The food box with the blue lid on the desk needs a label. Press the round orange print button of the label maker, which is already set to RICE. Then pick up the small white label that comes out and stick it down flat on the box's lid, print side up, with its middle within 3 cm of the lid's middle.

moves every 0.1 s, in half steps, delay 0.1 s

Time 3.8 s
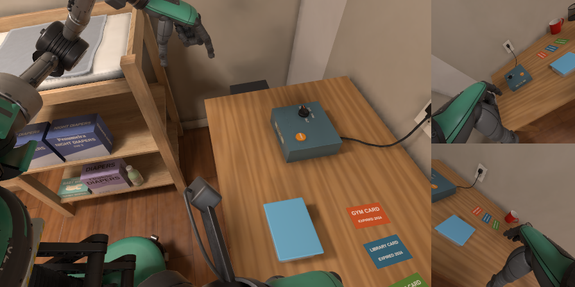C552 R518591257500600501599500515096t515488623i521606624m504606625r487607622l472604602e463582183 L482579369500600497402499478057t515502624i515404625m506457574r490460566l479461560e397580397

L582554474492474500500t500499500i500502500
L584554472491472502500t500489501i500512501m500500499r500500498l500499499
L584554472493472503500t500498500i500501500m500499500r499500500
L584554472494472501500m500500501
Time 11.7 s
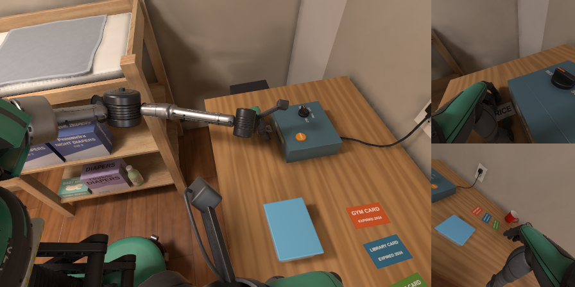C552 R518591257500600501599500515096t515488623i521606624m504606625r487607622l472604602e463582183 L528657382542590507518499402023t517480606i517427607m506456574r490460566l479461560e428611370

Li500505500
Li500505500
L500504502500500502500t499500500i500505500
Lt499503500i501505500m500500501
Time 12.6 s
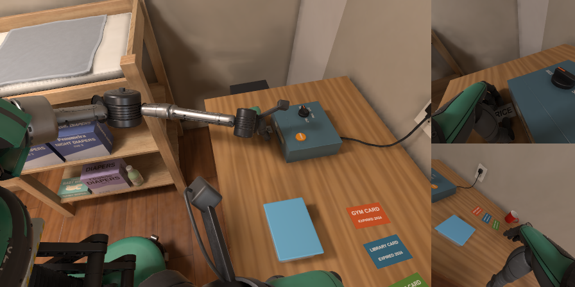C552 R518591257500600501599500515096t515488623i521606624m504606625r487607622l472604602e463582183 L527657382542591507518499402017t517480606i518439608m506457575r490460566l479461560e428611370

Li500502498m500500497r500500497
Lt500496499i501505498m500500497l501500497
Lt499497499m500500497r500500497
L500502502m500500497r500500497l501499498
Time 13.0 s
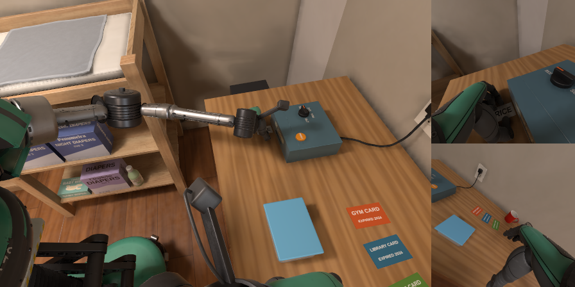C552 R518591256500600501599500515096t515488623i521606624m504606625r487607622l472604602e463582183 L528657381542591507518499402016t518478607i518437608m506456571r490460563l479461557e428611370

L500500502m500500497r500500497l500500498
L500492502
L500484502m500500497r500499498l500500498
L495474495500506500500i501505497m500500497l500499498
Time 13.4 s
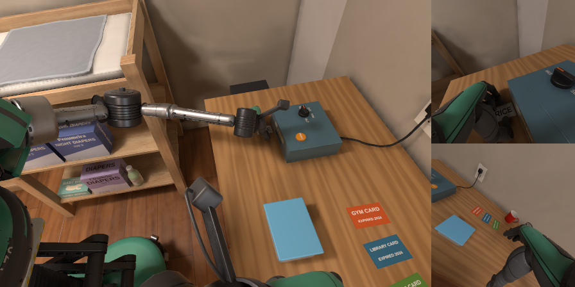C552 R519591257500600501599500515096t515488623i521606624m504606625r487607622l472604602e463582183 L528656382541591507518499402016t517478607i518437609m506456568r490460560l479460554e428610370

L488466481500518500500t499499499i500504498m500499498
L482456461500532500500m500499500r499499500
L479444440500544500500m500500502l500500501
L482442426500550500500t500499499r500500501
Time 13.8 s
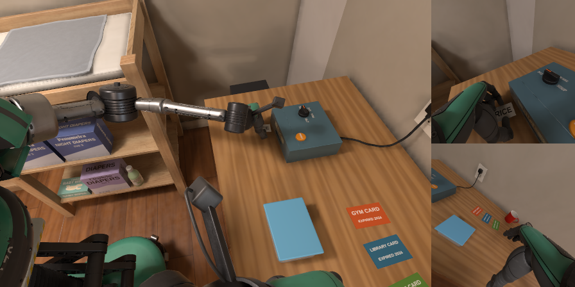C552 R519591257500600501599500515096t515488623i521606624m504606625r487607622l472604602e463582183 L524647374542591499498500400016t517478607i518437608m506456566r490459559l478459553e423609376

L489454422500550500500
L499470424500552500500t500498499i501505498e485486519
L504480431500552502500m500500499
L510486429500552502500r500499499
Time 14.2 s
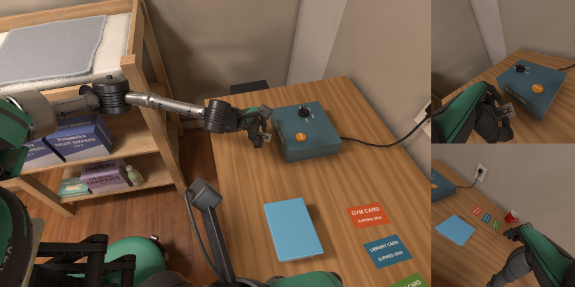C552 R519591257500600501599500515096t515488623i521606624m504606625r487607622l472604602e463582183 L523639358539591484462500407016t517478607i518437608m506456567r490459560l478460554e419607381

L515492419498552501500t500498498
L519494408498554500500t500499498i501504498
L522494406500554500500m500500501
L522494406500552500500t499498499e524496483
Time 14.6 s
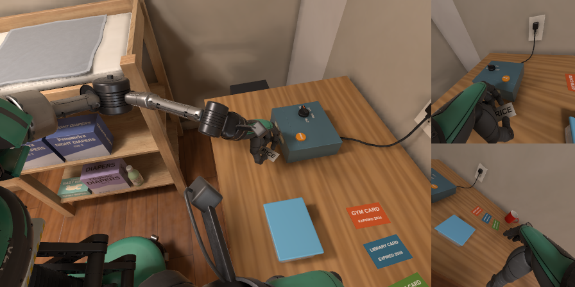C552 R519591257500600501599500515096t515488623i521606624m504606625r487607622l472604602e463582183 L527638339529591471431499428016t517478607i518437608m506456567r490458559l478460554e421607379

L522494406500552500500i500505498m500499500e527494482
L520494406498552500500t499497499m500500499l501500499
L520494406498552500500m500500498r500500499
L520494412498552500500t500497498m500500498
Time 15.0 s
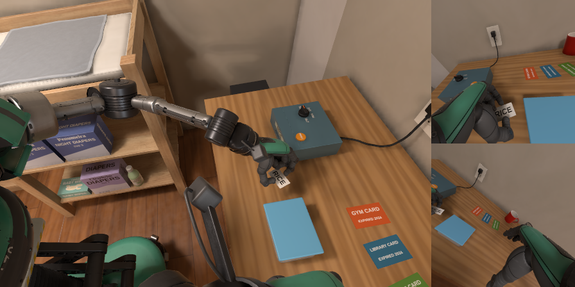C552 R519591257500600501599500515096t515488623i521606624m504606625r487607622l472604602e463582183 L530637322518591463411499454016t517478607i518437609m506456567r490458559l479460554e426607375

L517498426500552500500r500500499l500499499
L513508433500540500500
L510518429500522500500
L508526430t499498498e525508463
